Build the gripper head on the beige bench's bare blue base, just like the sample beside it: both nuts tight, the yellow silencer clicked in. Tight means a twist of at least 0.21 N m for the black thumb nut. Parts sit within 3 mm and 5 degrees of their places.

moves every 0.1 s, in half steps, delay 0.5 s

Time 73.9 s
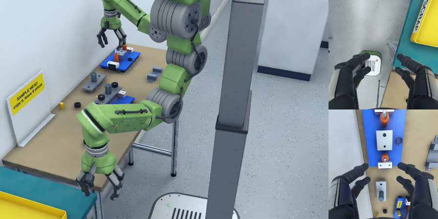C534 R443706676500600500594500467065t519459646i518540646m482540646r482460646e504666633 L460712449500600500402500518060t518538647i518462647m482462647r482538647e505675505

R468524421
R475520438
R485522463
R495528483
R499518496
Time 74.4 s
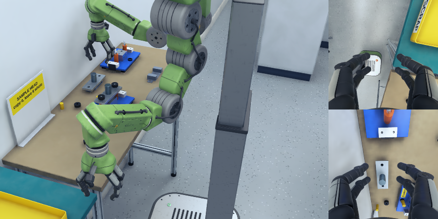C534 R432711651500600500594500467065t519459646i518540646m482540646r482460646e502667624 L460712449500600500402500518060t518538647i518462647m482462647r482538647e505675505

R502506500
hold
hold
hold
hold
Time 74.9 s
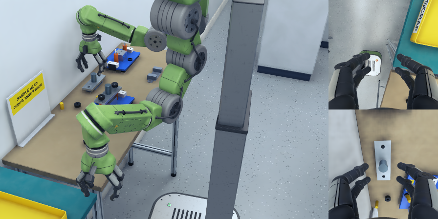C534 R425717637500600500594500467065t519459646i518540646m482540646r482460646e499669619 L460712449500600500402500518060t518538647i518462647m482462647r482538647e505675505

R502498502
hold
R502500502
hold
hold
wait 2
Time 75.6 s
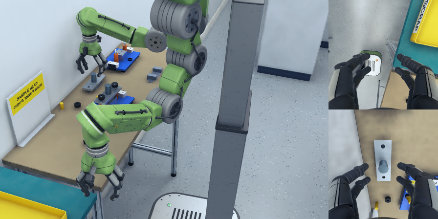C534 R425718637500600500594500467065t519459646i518540646m482540646r482460646e500669619 L460712449500600500402500518060t518538647i518462647m482462647r482538647e505675505

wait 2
R506516503
R507534505
R507546505
R504546503
R502544500
R502536500
R502520500
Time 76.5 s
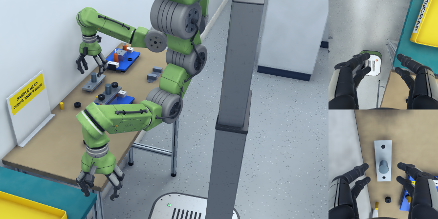C534 R425720637500600500594500467065t519459646i518540646m482540646r482460646e500669620 L460712449500600500402500518060t518538647i518462647m482462647r482538647e505675505

hold
R502500500
Rt500503500i500497500m500497500r500503500
Rt500508500i500491500m500492500r500508500
Rt500501500i500498500m500498500r500502500
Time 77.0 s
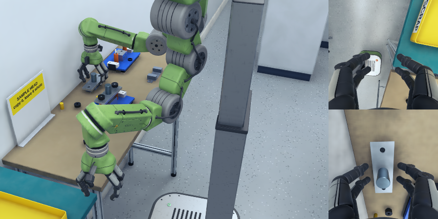C534 R426731638500600499594500467065t519459646i518540646m482540646r482460646e501673620 L460712449500600500402500518060t518538647i518462647m482462647r482538647e505675505

Rt500508499i500487498m500487498r500513498
Rt500502500i500498500m500498500r500502500
Rt500504500i500496500m500495500r500504500
Rt500500501i500502501m500501501r500499501
Rt500511498i500484497m500483497r500517497
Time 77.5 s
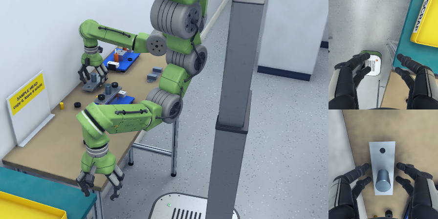C534 R426732638500600500594500467056t519464646i518536646m482536647r482464646e501673619 L460712449500600500402500518060t518538647i518462647m482462647r482538647e505675505

Rt500522493i500468489m500468489r500532489
Rt500528490i500460483m500460483r500540483
Rt500524492i500466487m500465486r500535486
Rt500520494i500470490m500469489r500531490
Rt500518495i500473491m500472491r500527491
Rt500517495i500475492m500475491r500525492
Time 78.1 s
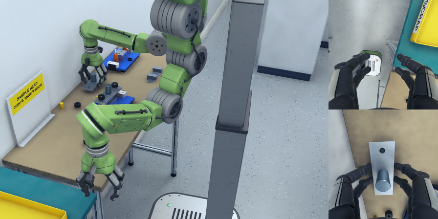C534 R426732638500600500594500467045t519469646i518530646m482530646r482469646e501673619 L460712449500600500402500518060t518538647i518462647m482462647r482538647e505675505

Rt500516496i500477493m500476492r500524493
Rt500515496i500478493m500477493r500523493
Ri500478494r500522494
R502496500t500514497i500479494m500478494
R504476503m500479494
R505454507
R510442522i500480494r500521494
R519442540
R529442562t500513496m500480494
R535440576t500513497i500481495r500520495
R540440583
R539440585
